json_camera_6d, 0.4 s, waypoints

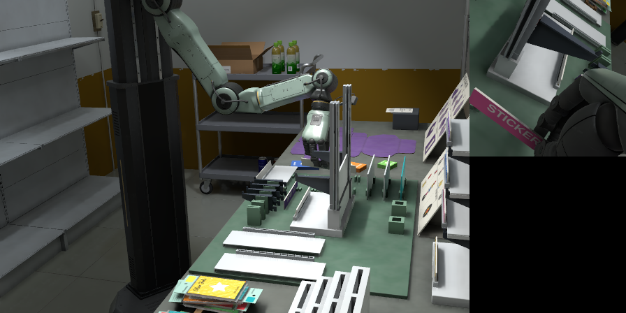R 288 16 1921, 15 87 46, -46 47 -75, 0, tips 19 47 148, 31 65 150, 8 64 149, -14 51 68. Base. Camera 705, -5 -95 -30
{"arm": {"position": [0.288, 0.016, 1.921], "rotation": [0.874, 0.105, -0.475, -0.464, 0.473, -0.749], "gripper": 0.000, "thumb": [0.019, 0.047, 0.148], "index": [0.031, 0.065, 0.150], "middle": [0.008, 0.064, 0.149], "ring": [-0.014, 0.051, 0.068]}, "base": [0.000, 0.000, 0.000]}

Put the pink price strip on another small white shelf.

{"arm": {"position": [0.167, 0.026, 1.848], "rotation": [0.990, -0.006, -0.140, -0.126, 0.400, -0.908], "gripper": 0.000, "thumb": [0.021, 0.060, 0.144], "index": [0.030, 0.060, 0.148], "middle": [0.007, 0.058, 0.147], "ring": [-0.014, 0.051, 0.068]}, "base": [0.000, 0.000, 0.001]}
